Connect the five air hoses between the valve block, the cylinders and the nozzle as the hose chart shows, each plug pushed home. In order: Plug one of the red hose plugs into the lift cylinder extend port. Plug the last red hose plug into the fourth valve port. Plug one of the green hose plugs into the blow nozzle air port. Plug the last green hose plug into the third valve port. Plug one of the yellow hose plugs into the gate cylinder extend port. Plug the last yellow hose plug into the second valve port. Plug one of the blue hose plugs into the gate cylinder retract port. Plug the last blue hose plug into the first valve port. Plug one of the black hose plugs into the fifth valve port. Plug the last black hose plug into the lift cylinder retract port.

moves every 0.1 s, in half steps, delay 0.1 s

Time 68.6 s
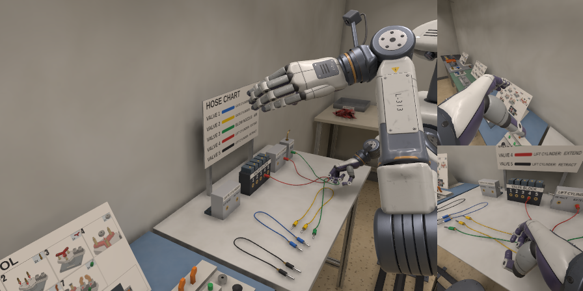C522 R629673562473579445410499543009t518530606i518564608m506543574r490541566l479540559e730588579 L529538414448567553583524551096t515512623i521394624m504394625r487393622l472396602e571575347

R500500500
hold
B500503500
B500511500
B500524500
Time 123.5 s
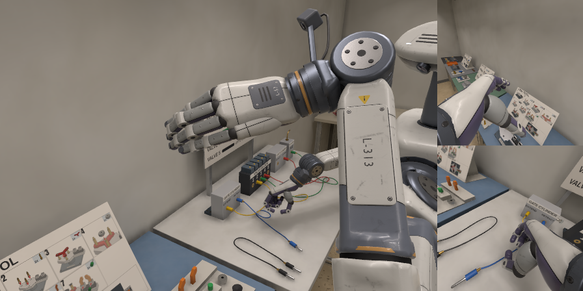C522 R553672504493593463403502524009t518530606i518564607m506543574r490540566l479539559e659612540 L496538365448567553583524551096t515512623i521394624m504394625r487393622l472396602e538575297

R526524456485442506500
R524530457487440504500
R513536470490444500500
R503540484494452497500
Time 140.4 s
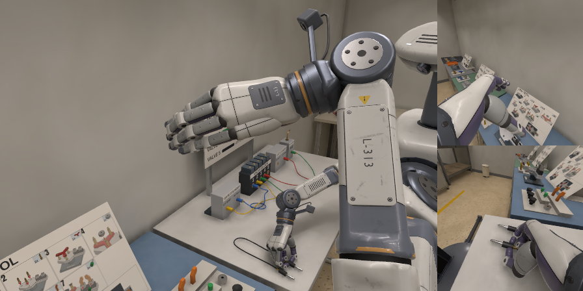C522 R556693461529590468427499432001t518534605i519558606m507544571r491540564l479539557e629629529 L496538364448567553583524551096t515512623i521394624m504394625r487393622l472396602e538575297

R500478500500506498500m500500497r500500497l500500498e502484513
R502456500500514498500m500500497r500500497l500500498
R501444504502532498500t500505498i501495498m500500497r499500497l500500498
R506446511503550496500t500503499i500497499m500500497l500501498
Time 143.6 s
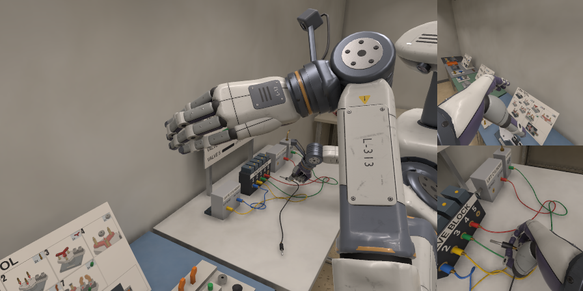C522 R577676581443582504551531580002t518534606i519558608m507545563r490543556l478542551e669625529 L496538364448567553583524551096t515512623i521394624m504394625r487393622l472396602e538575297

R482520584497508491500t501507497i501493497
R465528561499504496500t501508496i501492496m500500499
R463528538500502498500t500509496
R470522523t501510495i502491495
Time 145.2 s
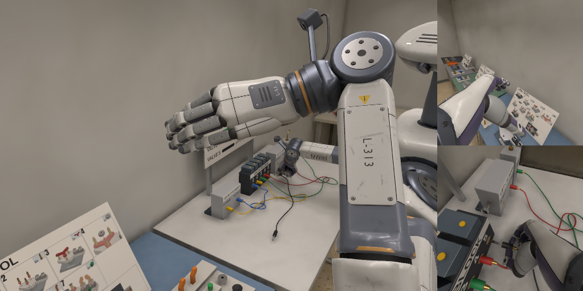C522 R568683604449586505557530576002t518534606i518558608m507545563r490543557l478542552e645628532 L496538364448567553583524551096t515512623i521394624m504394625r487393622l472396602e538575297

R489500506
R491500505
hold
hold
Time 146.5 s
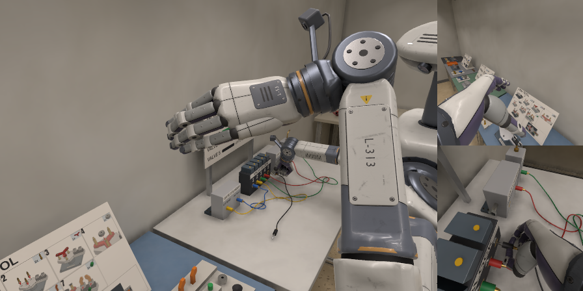C522 R563683607449586505558530576001t517535606i518557607m507545563r490543556l478542551e638627532 L496538364448567553583524551096t515512623i521394624m504394625r487393622l472396602e538575297

R474498510500500500500t504519489i504482489
R470498511t505521487i504480487
R465498514t506522487i505479486
R465500514t505521487
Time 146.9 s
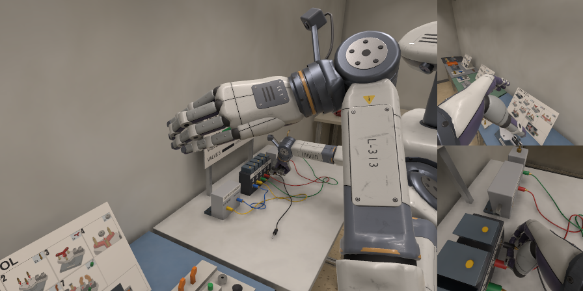C522 R561683608449586505558530576001t516536605i519558608m507545563r490543556l478542551e634626532 L497538364448567553583524551096t515512623i521394624m504394625r487393622l472396602e538575297

R474498510
R477498506
hold
hold
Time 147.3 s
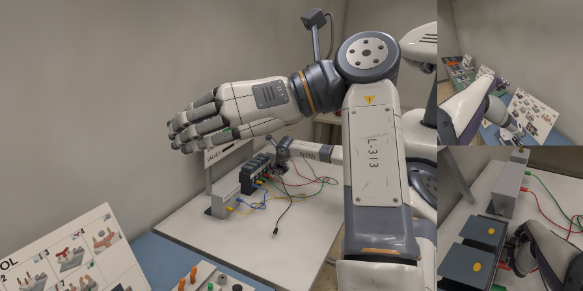C522 R560683609449586505559530575000t514536605i518558608m507545563r490543556l478542551e630625532 L497538364448567553583524551096t515512623i521394624m504394625r487393622l472396602e538575297

R494498501
R507498497e528500505
R507498495
hold
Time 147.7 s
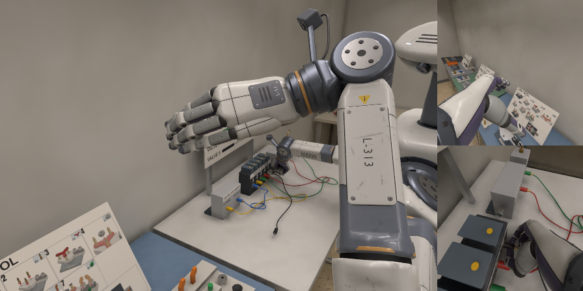C522 R560683609449586505558530576000t516536606i518558608m507545563r490543556l478542551e633626533 L496538365448567553583524551096t515512623i521394624m504394625r487393622l472396602e538575297

R503498496t504518489i504482488m500501499
Rt503517489i504483489
R500498498t503519488i504481487
hold
Rm500500501
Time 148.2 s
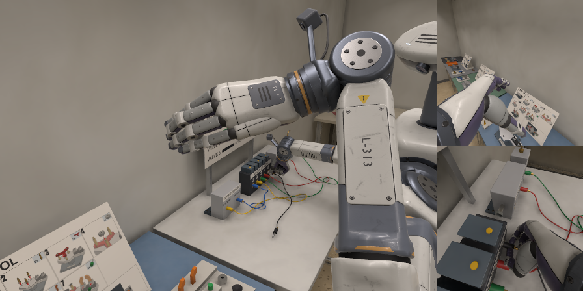C522 R560683608449586504558530576001t516536606i518558608m507546562r490543556l478542551e634625533 L496538365448567553583524551096t515512623i521394624m504394625r487393622l472396602e538575297

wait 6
Rt501509495i501490495
Rt500499500i500499500
R502500498t500497500i500502500
Rt500496500i500504499
Rt501494501i500506499m500499503r500499502l500499502
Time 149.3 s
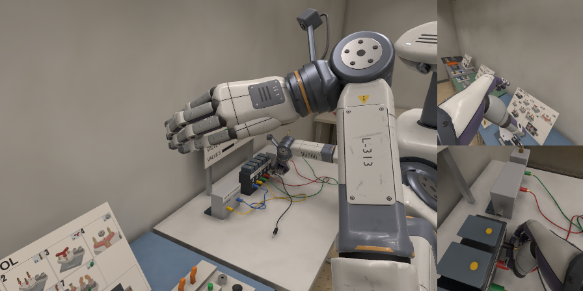C522 R561683608449586504558530576004t516533606i518560609m507546563r490543556l478542551e634625533 L496538365448567553583524551096t515512623i521394624m504394625r487393622l472396602e538575297

R500500500t501496500i499506499m500498507r500499504l500499503
Rt501499500i499503500m500498507r500497505l501497504
Rm499499507r500499506l501498505
Ri500499500l500500503
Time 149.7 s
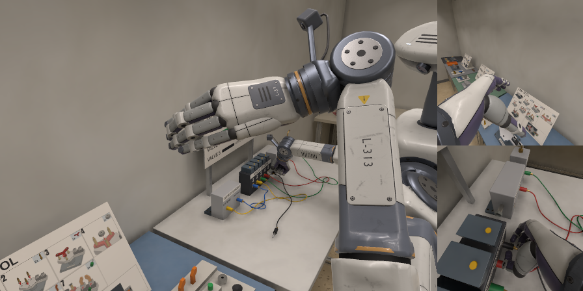C522 R561683608449586505558530576010t517529606i517565608m507543570r490540561l479539555e634625533 L496538364448567553583524551096t515512623i521394624m504394625r487393622l472396602e538575297

R500498500i500499500m500500503r500501503l500500503
R502484498r500500502
R507462495r500500502l500500502
R514444492502488502500
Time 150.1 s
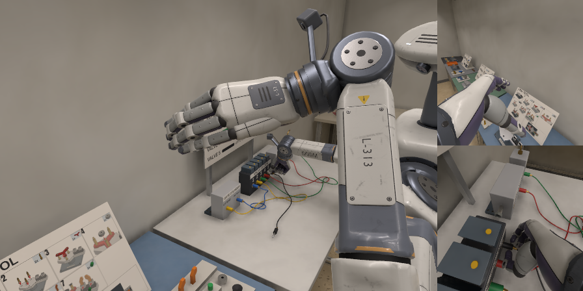C522 R561680608449586505558530576009t517529606i518565608m506543573r490541565l479539558e635625533 L496538365448567553583524551096t515512623i521394624m504394625r487393622l472396602e538575297

R522434490508470503500r500500501l500500501
R534444481511454506500
R546462469510446512500
R541480452511442518500e622470497
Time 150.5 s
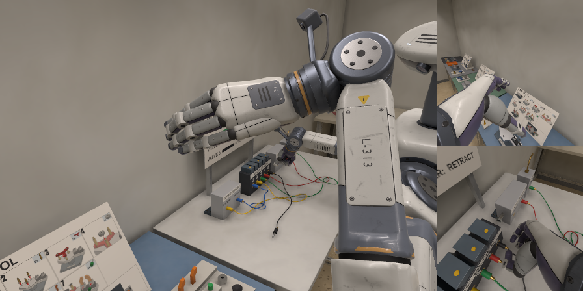C522 R566668604446584497537527589009t517530606i518564608m507543574r490541566l478539559e649623535 L496538364448567553583524551096t515512623i521394624m504394625r487393622l472396602e538575297

R523492435511440520500e609466492
R505502422509440520500m500500501
R492508415509442520500
R485508410509440516500
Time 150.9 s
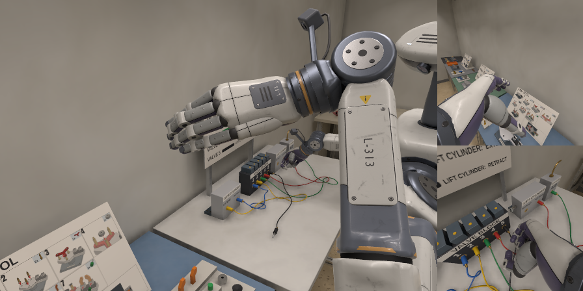C522 R570667589441578478492521597009t517530606i518564608m507543574r490541566l478539559e671617534 L496538364448567553583524551096t515512623i521394624m504394625r487393622l472396602e538575297

R480508403510440512500
R476508403511442508500
R475512398511444506500
R475510398509450508500
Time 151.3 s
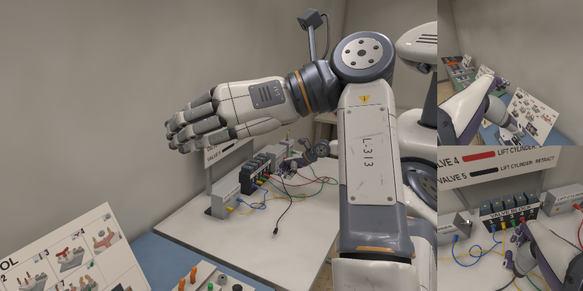C522 R566668568449576460451512586009t517530606i518564608m507543574r490541566l478539559e677613533 L496538364448567553583524551096t515512623i521394624m504394625r487393622l472396602e538575297

R473512396507454507500
R473510396507458505500
R473510396505462505500
R473510396503468505500
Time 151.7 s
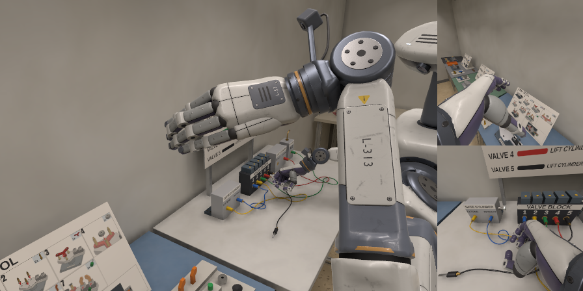C522 R561670546460577450425504566009t517530606i518564608m507543574r490541566l478539559e677616532 L496538364448567553583524551096t515512623i521394624m504394625r487393622l472396602e538575297

R476512394504472503500
R475514398502478502500
R476520401499482504500
R480532415499486504500
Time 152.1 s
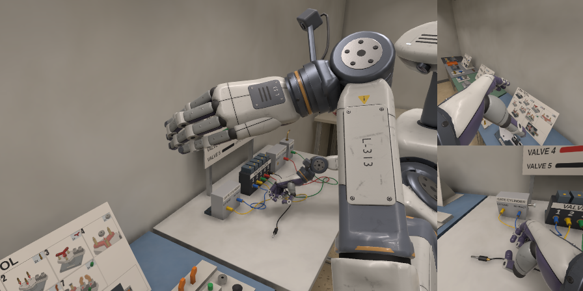C522 R556673523469577444414501550009t517530606i518564608m507543574r490541566l478539559e674622530 L496538364448567553583524551096t515512623i521394624m504394625r487393622l472396602e538575297

R486544439500490502500
R493546468
R498542487
R500530498
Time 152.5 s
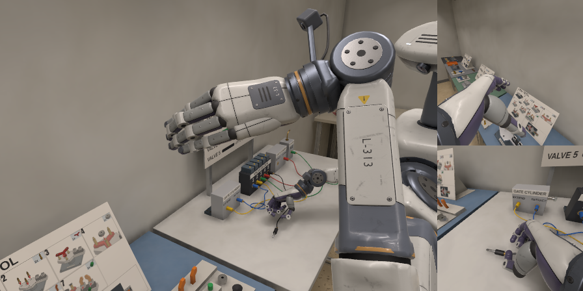C522 R554682512471577442411500545009t517530606i518564608m507543574r490541566l478539559e670629525 L496538364448567553583524551096t515512623i521394624m504394625r487393622l472396602e538575297

hold
R500502502
hold
R500500500
R498506489507500497500
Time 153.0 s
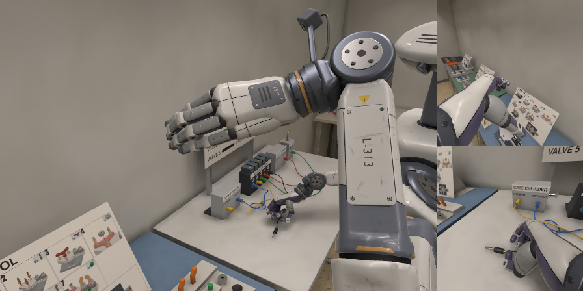C522 R553685512471577442411500545009t517530606i518564608m507543574r490541566l478539559e670631524 L496538364448567553583524551096t515512623i521394624m504394625r487393622l472396602e538575297

R492512476520500491500
R489518470529500487500
R489524472531502485500
R491526482522504490500e482528477
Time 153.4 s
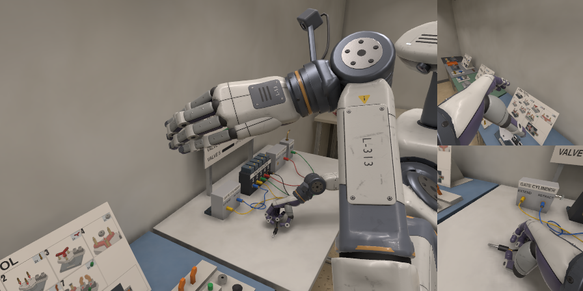C522 R552688507477586454411500545009t517530606i518564608m507543574r490541566l478539559e668635521 L496538365448567553583524551096t515512623i521394624m504394625r487393622l472396602e538575297

R495524493511502496500t500501500i500499500e490514488
R498518502t501505500i501495500
R500510502
Ri500495500
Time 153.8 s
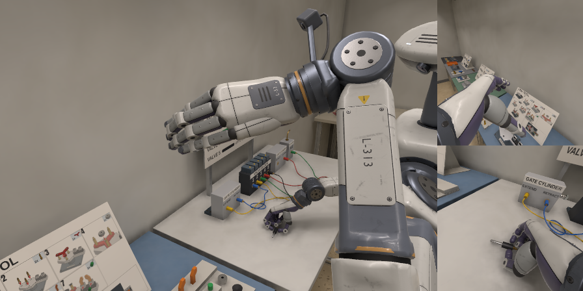C522 R551693506479590461411499546005t518532606i518562608m507543574r490541566l478539559e665639518 L496538365448567553583524551096t515512623i521394624m504394625r487393622l472396602e538575297

R500504498i500495500
Rt499499499i500498499
Rt500504498i501494497m500500497r500500498l501500498
Rt501508496i502491495r500500497
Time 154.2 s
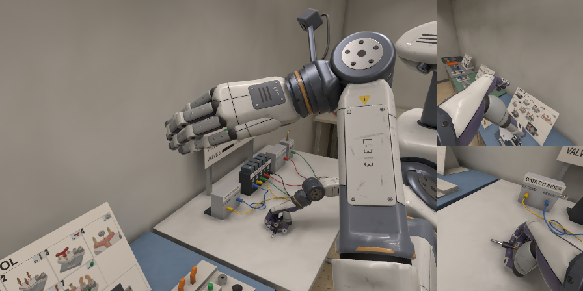C522 R551693506479590461411499546003t518533606i518559608m507543574r490541566l478539559e665639518 L496538364448567553583524551096t515512623i521394624m504394625r487393622l472396602e538575297

R502504500t501509497m500500497l501500497
Ri502491496m500500497r500500497
R500486500500502500500m500500497r500500497l501500498
R500460500500504500500m500500497l500500498
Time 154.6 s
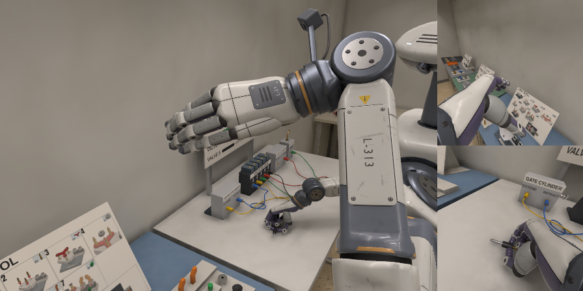C522 R551693506479590461411499546001t518534606i519558607m507543570r490540562l479539556e665639518 L496538364448567553583524551096t515512623i521394624m504394625r487393622l472396602e538575297

R506438511499512504500i500492496m500500497r500500497l500500498
R516430527499524508500t500504498i500495498m500500497l500500498
R524442547498534514500i500496498m500500497r500500497l500501498
R530464562497536518500i501495498r499501498l500501498
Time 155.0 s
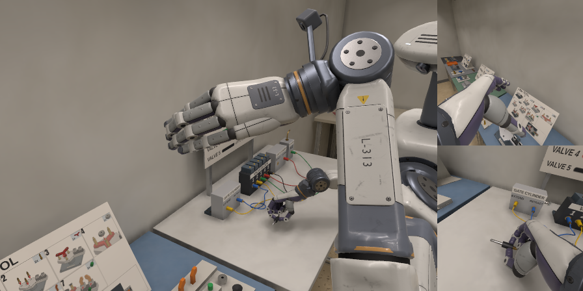C522 R553680510471589464418496557001t518534606i518558608m507543566r491540559l479539554e669637518 L496538364448567553583524551096t515512623i521394624m504394625r487393622l472396602e538575297

R533484571497534520500t500505497i501494497m500501498
R532494572496532522500t500506497i501493496r500501499l500501499
R533498571498532522500t501507497i502492496r500501499
R535500571501532520500t501508496i502491495m500501499l500501499
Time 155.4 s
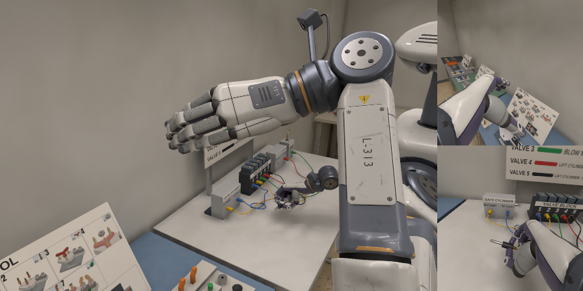C522 R559676526450582472436487576002t517534606i518558608m507544564r490541557l479541552e680637511 L496538365448567553583524551096t515512623i521394624m504394625r487393622l472396602e538575297

R537500579504534515500t501509496r500501499
R539500590505538507500r500501499
R541502594506540503500
R540502598506540501500
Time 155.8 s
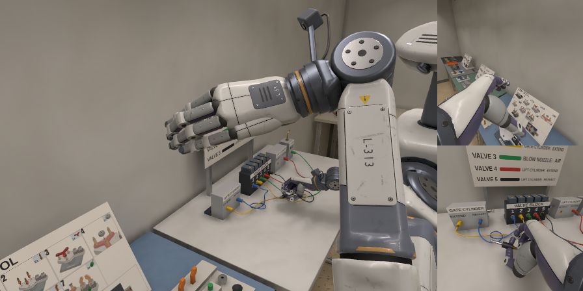C522 R567675544437577489460480589002t518534606i519557608m507545563r490542556l478541551e685641500 L496538364448567553583524551096t515512623i521394624m504394625r487393622l472396602e538575297

R540502596506540501500e474530465
R538500596506540501500
R538500598506540501500
R538500598506540501500
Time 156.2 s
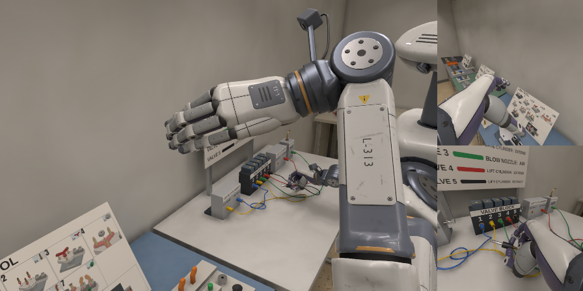C522 R576676566436576510487476596002t518534606i519557608m507545563r490543556l478541551e680648492 L496538364448567553583524551096t515512623i521394624m504394625r487393622l472396602e538575297

R538500600506540501500
R536500599506540499500e431526498
R534500597503538496500
R532498595499536492500
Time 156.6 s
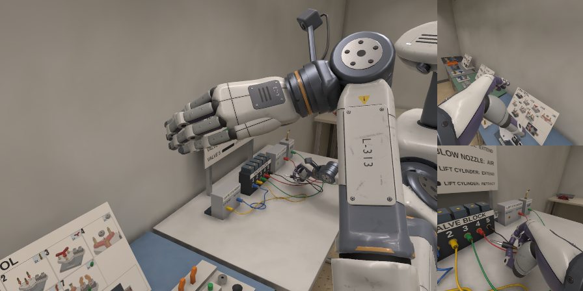C522 R584676588442575531515473595002t518534606i519557608m507545563r490543556l478541551e668654490 L496538364448567553583524551096t515512623i521394624m504394625r487393622l472396602e538575297

R530498595494536487500
R527498594489534484500
R520500595487534483500e427476573
R517504600487536483500
